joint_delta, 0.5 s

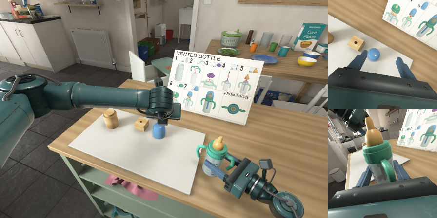R joints -3 12 -10 105 -94 46 -72, 459 -56 71, 54 83 -9, 84 -55 0, 59. L joints 83 36 -94 107 -136 80 87, 549 142 134, 61 11 -79, 18 -98 0, 82. Torso joints 409. Base. Head 16 38. Camera 112 23 529, 76 21 -62, 27 -96 0

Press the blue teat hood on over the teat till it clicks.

R500502499499494501504488 L456520453468404450553500
